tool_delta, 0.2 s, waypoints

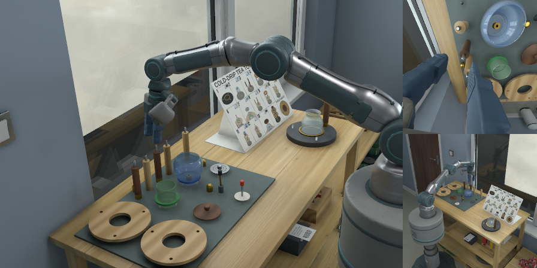R -182 760 1437, -12 99 -7, 54 1 -84, 42. Base. Camera 946, -2 46 89, 100 4 0

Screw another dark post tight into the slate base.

R503499512
